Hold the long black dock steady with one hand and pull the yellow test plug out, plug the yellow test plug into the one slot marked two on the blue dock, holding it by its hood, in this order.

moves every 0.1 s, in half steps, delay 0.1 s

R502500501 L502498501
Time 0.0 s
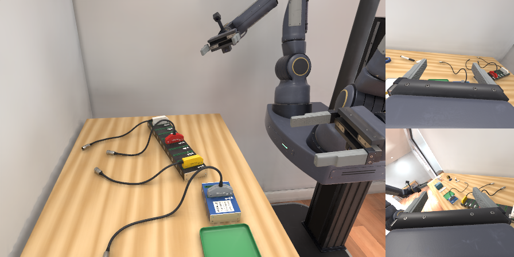C528 R522540483470507405414541530109e598485541 L550554349401516500499493600110e624483392

R499508494502500501500 L489502512501502496500
R494520484506500502500 L470506528504504488500
R488534472509500501500 L450512543508506479500
R484546464512500501500 L435518557510510473500
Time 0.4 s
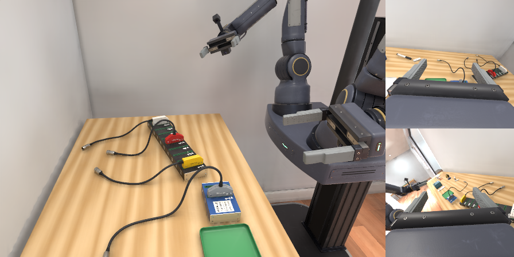C528 R521543481470509405413540531109e597485540 L545555353402522502501491600110e625482394

R485552460516500502500 L429524562509512470500
R483552458516500502460 L426528563509514470500
R483552458515500503460 L427534564509514470500
R482554460517500504460 L429540562509512470460
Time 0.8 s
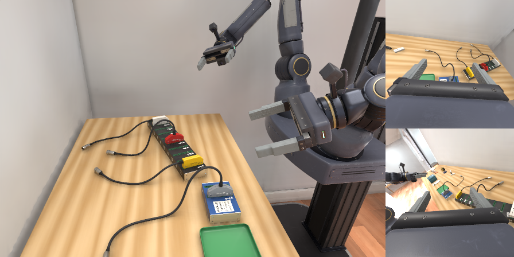C528 R517554472470519406413535535088e587485538 L529561366410542514507483598110e627482394

R485552460518500503460 L435546557507510473460
R485552460518500503460 L438552559504510473460
R485552460518502503460 L443558560503506475500
R483554461518502503460 L447560560501500478500
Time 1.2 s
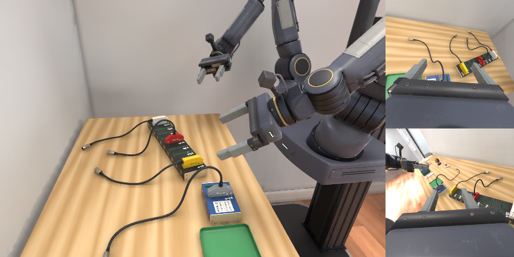C528 R512568462470531410412527539042e575487532 L513574380424560523510476597096e617487378

R483554461518500503460 L457560560497492483460
R483552461518500503470 L467560563493486485460
R483552461519500504500 L477556560491480489466
R485550462520500502500 L484546553489478492500e433514501
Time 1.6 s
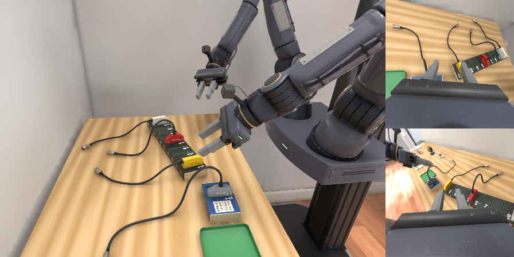C528 R508580453469543415412520542012e565490525 L505587393429569513498480598038e602492372

R486550461520500502500 L495540545489476495500e435514508
R483552461519502504500 L497534545488474496500e434516510
R482552463519502504500 L501530540488474496500
R483552461522500503500 L503526541488474496500
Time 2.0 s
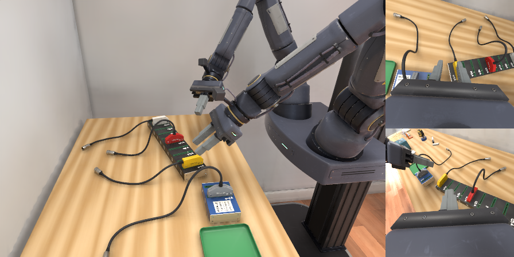C528 R504591444468554423411511545000e557493516 L504595402431572494480488597033e588495374

R484548464522500503500 L505522541487474498500
R484546467519500504500 L507520539487474498500
R488538472517500504500 L507516532488476499500
R492530480513500502500 L507510525491482499500
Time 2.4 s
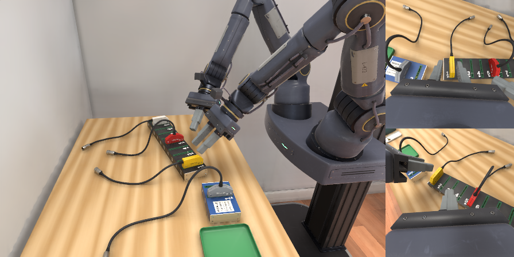C528 R501600437467563430411504545000e553496507 L504599410435572477464496593033e576499379

R497516488509502501500 L505506513494488498500
R501506496
L502500501
hold
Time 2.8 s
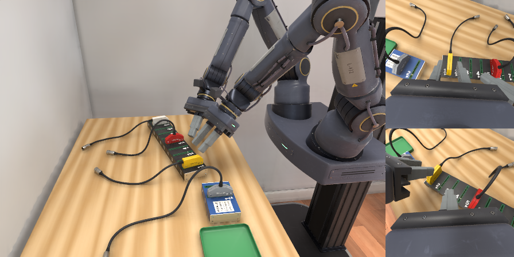C528 R500604435466567434411500546000e552498501 L505600412437572470457500590033e569501384

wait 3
R502498501 L504496501
hold
hold
R502498501
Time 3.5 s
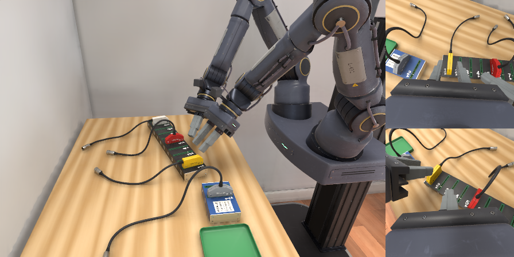C528 R500604435466567434411500546000e552498502 L505600412437572470457500590033e570501384

hold
R498502499 L500504500
R483522493 L490518497
R469542488 L480534493
R471548489 L479546492
R480540493 L483548493
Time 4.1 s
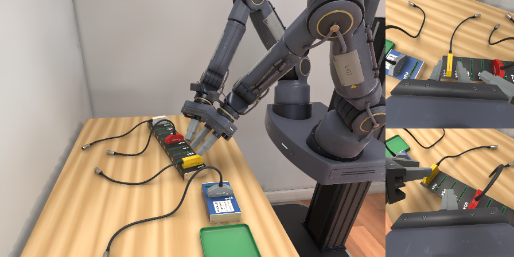C528 R495610433466567434411500546000e546504497 L502605411437572470457500590033e564505384

R492528497 L491540496
R500518500 L494526498499502502467
R502512501 L498512499
R502514501 L500504500500500500500
